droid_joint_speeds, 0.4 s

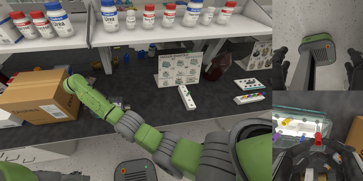R joints -48 32 41 35 129 119 93, 528 226 1088, 27 3 -96, -5 100 1, 10, tips 18 -11 147, 18 15 147, -18 7 146, -18 -4 146. L joints 84 6 -8 68 147 100 -129, 98 437 693, -7 -28 -96, 97 -26 0, 126, tips 18 74 147, 18 -74 147, -18 -74 147, -18 74 147. Torso joints 843. Base. Head -8 51. Camera 109 -7 1683, 61 -9 -78, -14 -99 0

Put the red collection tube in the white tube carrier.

[0.00, 0.00, -0.17, 0.03, 0.11, -0.20, 0.13, 1.00, 0.000, 0.000, 0.000, 0.000, 0.000, 0.000, 0.000, 0.000, 0.000, 0.000, 0.000, 0.000, -0.01, 0.01, 0.00, -0.01, 0.00, 0.00, 0.01, 0.00, 0.000, 0.000, 0.000, 0.000, 0.000, 0.000, 0.000, 0.000, 0.000, 0.000, 0.000, 0.000, 0.000, 0.000, 0.000, 0.000, 0.00, 0.00]
